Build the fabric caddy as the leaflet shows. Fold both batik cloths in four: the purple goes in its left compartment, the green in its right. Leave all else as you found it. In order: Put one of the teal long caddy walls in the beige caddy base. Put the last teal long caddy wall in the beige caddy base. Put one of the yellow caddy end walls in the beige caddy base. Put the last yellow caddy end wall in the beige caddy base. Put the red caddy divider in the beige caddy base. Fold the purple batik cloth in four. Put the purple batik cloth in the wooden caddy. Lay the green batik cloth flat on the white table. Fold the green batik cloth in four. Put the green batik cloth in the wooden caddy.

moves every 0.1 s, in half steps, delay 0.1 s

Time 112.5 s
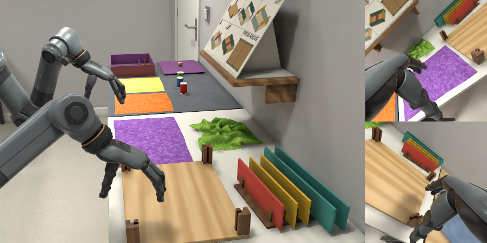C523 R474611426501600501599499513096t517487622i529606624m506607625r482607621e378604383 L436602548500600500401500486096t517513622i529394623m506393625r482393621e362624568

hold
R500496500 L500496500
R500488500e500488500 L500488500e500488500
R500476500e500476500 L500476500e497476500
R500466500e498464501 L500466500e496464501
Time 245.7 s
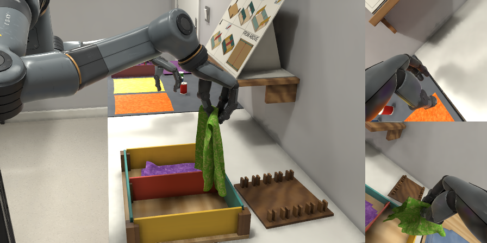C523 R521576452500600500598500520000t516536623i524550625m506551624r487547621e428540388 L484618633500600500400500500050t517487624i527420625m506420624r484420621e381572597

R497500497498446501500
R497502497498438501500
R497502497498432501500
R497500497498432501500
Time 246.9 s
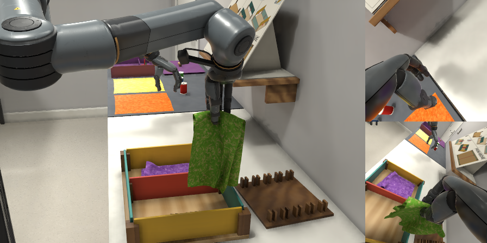C523 R519577451501600496495504600000t516536623i524550625m506551624r487547621e443528388 L485618633500600500400500500050t517487624i527420625m506420624r484420621e381572596

R497500497497434500500
R496500495499434498500
R495500497499434498500
R496500498499434498500
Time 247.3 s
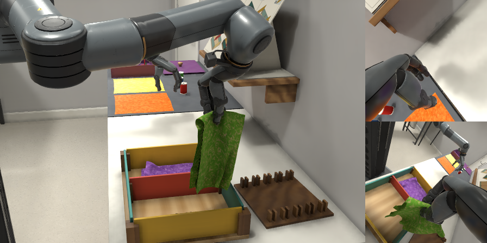C523 R519577450505600495448507585000t516536623i524550625m506551624r487547621e453529393 L485618633500600500400500500050t517487624i527420625m506420624r484420621e381572596

R496500498499432498500e538492521
R497500497496434498500e538466516
R497500497496434498500e537452514
R496498495499432498500e531452513
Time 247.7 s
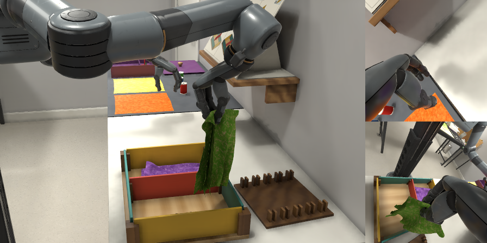C523 R518577449509600496414509550000t516536623i524550625m506551624r487547621e461526397 L485618633500600500400500500050t517487624i527420625m506420624r484420621e381572596

R496498495499434498500e526458513
R496502495499436498500e524468514
R499518498499442498500e517482512
R504536499499450498500e517500515
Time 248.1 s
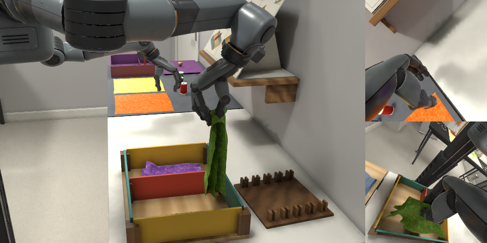C523 R518578449511599500401511503000t516536623i524550625m506551624r487547621e467517400 L484618633500600500400500500050t517487624i527420625m506420624r484420621e381572597

R518550503500468500500e519522521
R531556506500484500500e524526527
R540552509500494500500e532528536
R540546509500498503500
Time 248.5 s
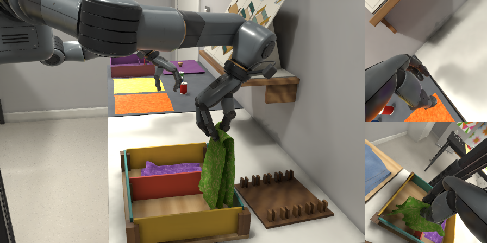C523 R522588449511599502402511482000t516536623i524550625m506551624r487547621e472520404 L484618633500600500400500500050t517487624i527420625m506420624r484420621e381572597

R513544503498500504500
R476544496498500504500
R454542491499500506500
R447542489499500506500
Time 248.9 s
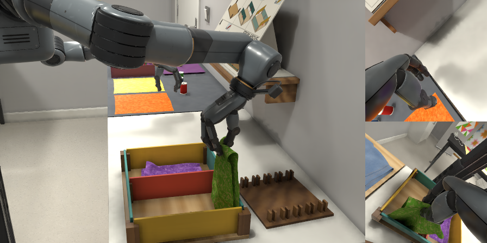C523 R523598450507600501402507482000t516536623i524550625m506551624r487547621e474526409 L485618633500600500400500500050t517487624i527420625m506420624r484420621e381572597

R446546490499500506500
R450552492499500508500
R453552492499502508500
R453554492499500508500
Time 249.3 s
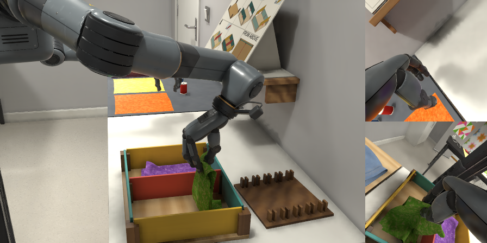C523 R512609447502600500402502482000t516536623i524550625m506551624r487547621e471528406 L484618633500600500400500500050t517487624i527420625m506420624r484420621e381572597

R453554492498500507500
R451552490498500507500
R454548491499500506500
R458544493501500507500
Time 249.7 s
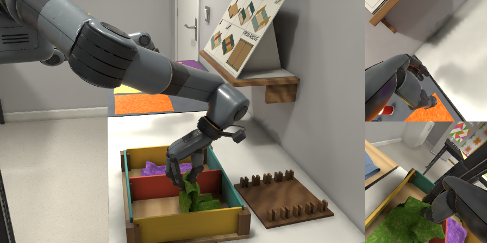C523 R501620445496600499402496482000t516536623i524550625m506551624r487547621e468532405 L484618633500600500400500500050t517487624i527420625m506420624r484420621e381572597

R458542493499500508500
R458540493499500508500
R458540493498500507500
R460540491498500507500
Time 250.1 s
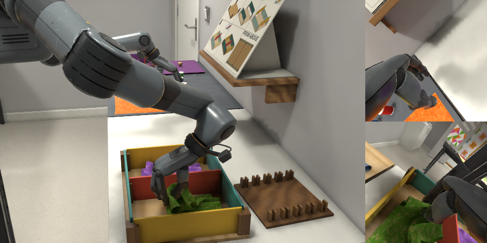C523 R492629444491600499402490482000t516536623i524550625m506551624r487547621e465536404 L485618633500600500400500500050t517487624i527420625m506420624r484420621e381572597

R461536493499500506500
R471528495499500506500
R482518497
hold
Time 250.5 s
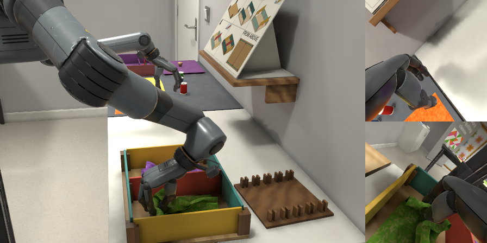C523 R485637442486599497403486482000t516536623i524550625m506551624r487547621e463540404 L484618633500600500400500500050t517487624i527420625m506420624r484420621e381572597

R500500500
hold
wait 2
R500498500t502507498i500495498m500499499r500502500
Rt501500500i500504500m500506500r499507500
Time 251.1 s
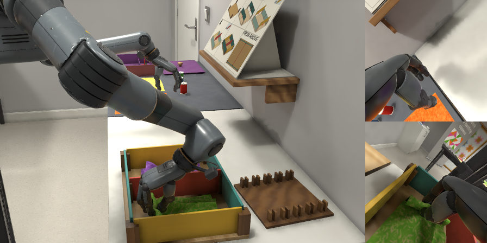C523 R484637442486599497403486482000t516536623i524550625m506551624r487547621e463541405 L484618633500600500400500500050t517487624i527420625m506420624r484420621e381572597

R500498500t501492501i501513501m500511500r498517500
Rt501490501i502516500m500511500r499515500
Rt500490501i501514500m500512501r499509500
Rt500495500i501507499m500508500r499507500
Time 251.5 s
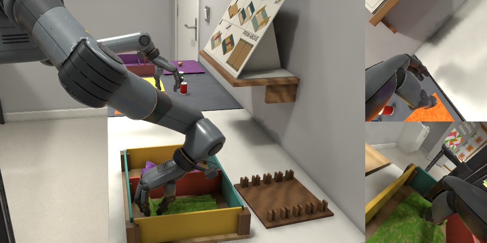C523 R484637442486599497403486482013t517531623i525561625m506560624r486561621e463541404 L484618633500600500400500500050t517487624i527420625m506420624r484420621e381572597

hold
hold
hold
hold
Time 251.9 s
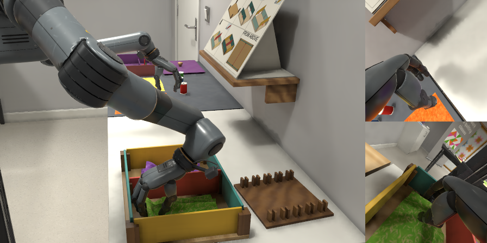C523 R485637442486599497403486482025t517526623i525568624m506568624r486568621e463541404 L484618633500600500400500500050t517487624i527420625m506420624r484420621e381572597

R500478500
R503456500500500497500
R506442501500502497500
R508438501500508497500e502452480
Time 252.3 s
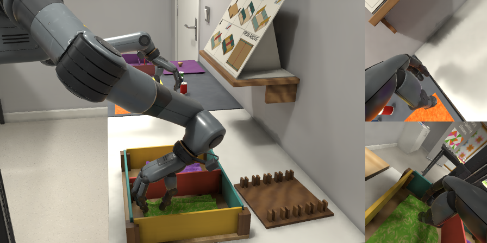C523 R485631443487599498402487482025t517526623i525568624m506568624r486568621e463537403 L485618633500600500400500500050t517487624i527420625m506420624r484420621e381572597

R511430501501518494500
R514424502501528492500
R514420499500540490500
R516424495500550490500
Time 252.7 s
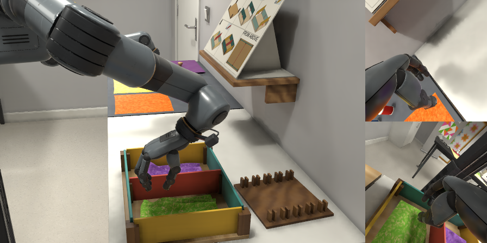C523 R488615443493600499400493498025t517526623i525568624m506568624r486568621e462525397 L485618633500600500400500500050t517487624i527420625m506420624r484420621e381572597

R520440487499558493500
R521454481497566497500
R522466477499570498500
R522470477499570498500
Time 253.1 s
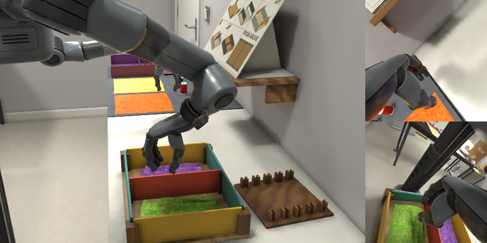C523 R492603440498600500409498541025t517526623i525568624m506568624r486568621e457509393 L484618633500600500400500500050t517487624i527420625m506420624r484420621e381572597

R521472475499570498500
R520472477499570498500
R518474478499570498500
R521476478499570498500
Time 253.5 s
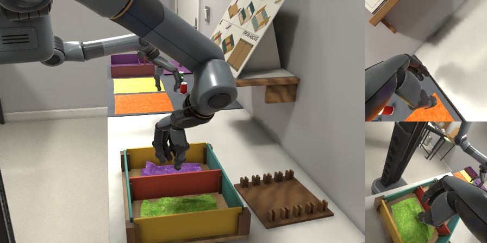C523 R497596435499600500442500581025t517526623i525568624m506568624r486568621e453494393 L485618633500600500400500500050t517487624i527420625m506420624r484420621e381572597

R521480478500568500500
R519482479500566500500
R516486482500560500500e481464508
R513488484500552500500e473480496
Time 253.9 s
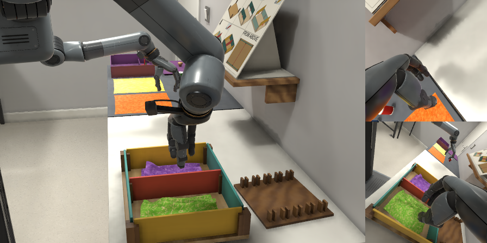C523 R501592430500600500488500599025t517526623i525568624m506568624r486568621e450481396 L485618633500600500400500500050t517487624i527420625m506420624r484420621e381572597

R514488486499550498500e466488489
R516488485499556498500e461488490
R517486483500560500500e462484494
R513488484500550500500e472484500
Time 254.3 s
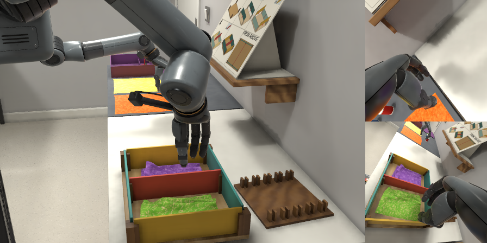C523 R505589427500600500529500596025t517526623i525568624m506568624r486568621e443478395 L484618633500600500400500500050t517487624i527420625m506420624r484420621e381572597

R510492490500536500500e483488501
R505496496500518500500e490494500
hold
hold
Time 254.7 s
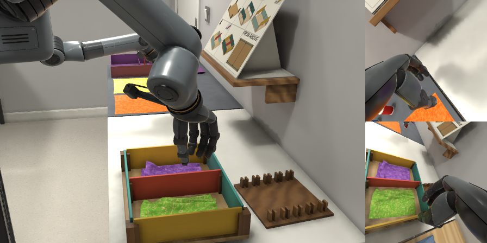C523 R506588425500600501550499587025t517526623i525568624m506568624r486568621e439475395 L484618633500600500400500500050t517487624i527420625m506420624r484420621e381572597

hold
hold
hold
hold
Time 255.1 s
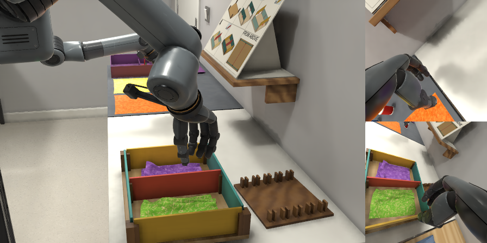C523 R506588425500600501550499587025t517526623i525568624m506568624r486568621e438475395 L484618633500600500400500500050t517487624i527420625m506420624r484420621e381572597

hold
hold
hold
hold
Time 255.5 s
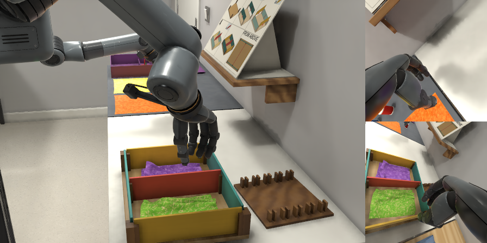C523 R506588425500600500550499587025t517526623i525568624m506568624r486568621e438475395 L484618633500600500400500500050t517487624i527420625m506420624r484420621e381572597

done
